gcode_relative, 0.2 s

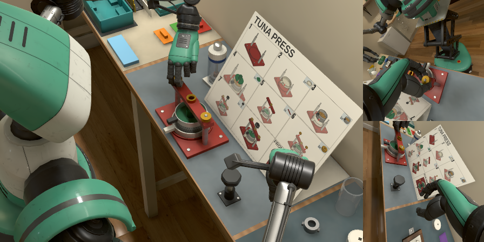R 465 -218 169, 0 -1 -100, 64 76 -1, 34, tips 15 22 124, 23 71 126, 6 71 125, -10 40 66, -21 39 60. L 465 228 121, 1 -1 -100, 66 75 0, 17, tips 22 -31 124, 24 -65 125, 5 -60 124, -10 -43 56, -22 -42 51. Base. Camera 20 -672 1041, 30 60 -74, 89 -46 -1

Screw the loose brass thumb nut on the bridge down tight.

T1 G91 G1 X0.0 Y0.0 Z0.0 A0.0 B0.0 C0.0 S33.7
T2 G91 G1 X-0.2 Y-0.4 Z0.2 A0.0 B0.0 C0.0 S3.7
T2 M100 (thumb) 7.5 26.7 13.1
T2 M100 (index) 3.0 -15.9 5.8
T2 M100 (middle) -0.3 -9.2 4.3
